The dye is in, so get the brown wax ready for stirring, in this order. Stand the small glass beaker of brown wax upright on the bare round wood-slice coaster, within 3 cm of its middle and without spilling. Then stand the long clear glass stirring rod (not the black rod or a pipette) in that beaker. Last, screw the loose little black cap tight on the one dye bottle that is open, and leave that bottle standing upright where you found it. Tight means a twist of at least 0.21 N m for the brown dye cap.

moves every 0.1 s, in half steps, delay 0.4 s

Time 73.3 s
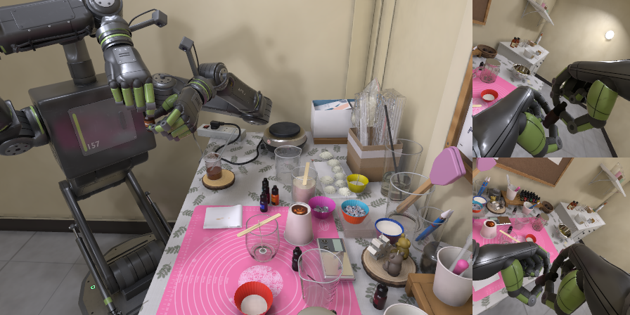C530 R450559399500600500547500412006t518532607i519560608m507545563r490543556l478542551e370522385 L450566398414534463460500592010t518471607i518437608m506456574r490460566l479461559e510597493

Lt502485493i503515492m500500497r500500497l501499497
Lt502484493i504517492m500500497r500500497l501500498
Lm500500497l500500498
R496498500500510500500 Lm500500497r500500497l500500498
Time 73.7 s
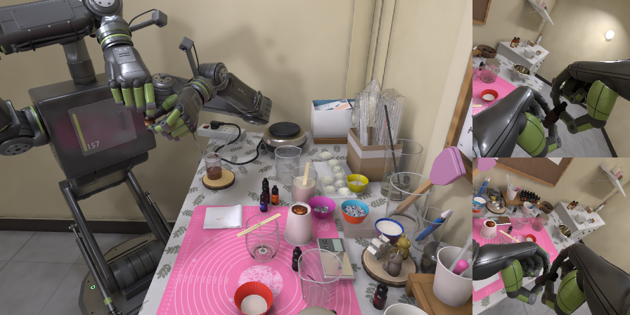C530 R450559399500600500547500412006t518532607i519560608m507545563r490543556l478542551e370522385 L450566398414534463460500592007t517469606i518438607m506456573r490460565l479461558e510597493

R496498501500520500500 Lt502484491i504517490m500500497l500500498
R498498501500522500500 Lm500500497r500500497l500499498
R498498501500522500500t501508496i502489493
R496498501500524500500t502510495i502487492 Lm500500497r499499498l500499499
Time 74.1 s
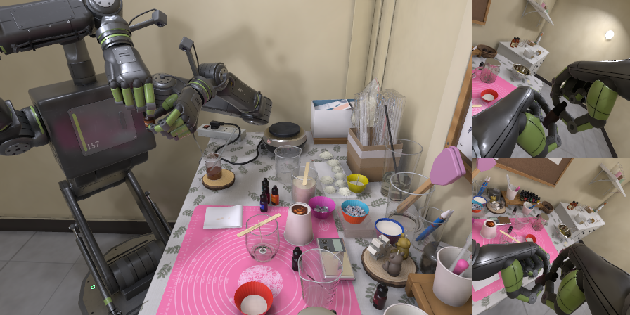C530 R450559399500600500547500412006t518532607i519560608m507545563r490543556l478542551e370522385 L450566398414534463460500592006t518469606i518439608m506456569r491460561l479461555e510597493

R496498501500524500500t502512494i502486491
R496498500500518500500t503514493i502484490
R496498501500498500500t504515492i504483489 Lt502484492m500499499r500499499l500499499
Ri503483489
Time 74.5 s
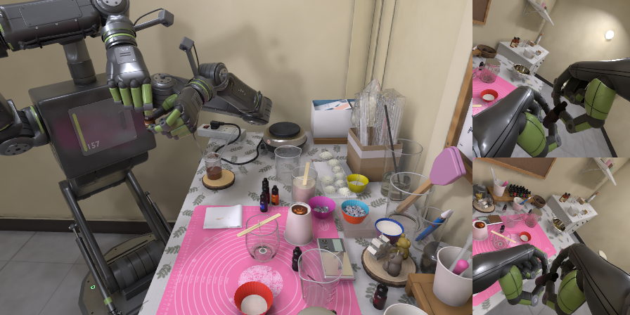C530 R450559399500600501533501406006t516532607i519560608m507545563r490543556l478542551e373520388 L450566398414534463460500592006t518468606i518439608m506456565r491460558l479460552e510597493

R496498500
Lr500498499
R498498501
Rt504516491i503482488
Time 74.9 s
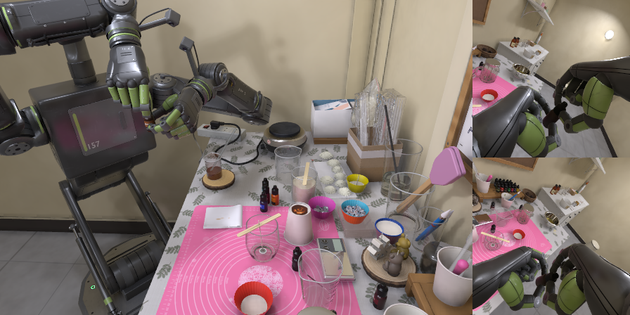C530 R450559399500600501524501403006t516532607i518560608m507545563r490543556l478542551e375520390 L450566398414534463461500592006t518468606i518439608m506456563r490459557l478459552e510597493

R496498501500508500500
R496498501500516500500e505488519
R496498501500520500500e503480531
R496496501499522498500
